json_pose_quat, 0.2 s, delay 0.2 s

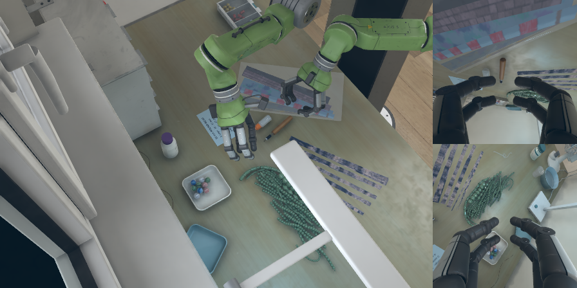R 507 -276 209, 44 36 -82, 89 -2 46, 18, tips 18 -17 146, 18 17 147, -18 17 147, -18 -17 147. L 269 -180 74, 46 -33 -83, 48 88 -8, 28, tips 18 22 131, 18 -22 131, -18 -22 131, -18 22 131. Camera 1046 -162 1259, -45 -16 -88, -25 97 -4
{"right": {"position": [0.507, -0.276, 0.209], "rotation": [0.038, 0.651, 0.699, 0.295], "gripper": 0.018, "thumb": [0.018, -0.017, 0.146], "index": [0.018, 0.017, 0.147], "middle": [-0.018, 0.017, 0.147], "ring": [-0.018, -0.017, 0.147]}, "left": {"position": [0.269, -0.180, 0.074], "rotation": [0.273, 0.224, 0.929, -0.110], "gripper": 0.028, "thumb": [0.018, 0.022, 0.131], "index": [0.018, -0.022, 0.131], "middle": [-0.018, -0.022, 0.131], "ring": [-0.018, 0.022, 0.131]}}

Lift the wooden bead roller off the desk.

{"right": {"position": [0.520, -0.261, 0.204], "rotation": [0.039, 0.622, 0.731, 0.278], "gripper": 0.019}, "left": {"position": [0.265, -0.190, 0.050], "rotation": [0.288, 0.264, 0.917, -0.083], "thumb": [0.018, 0.023, 0.131]}}
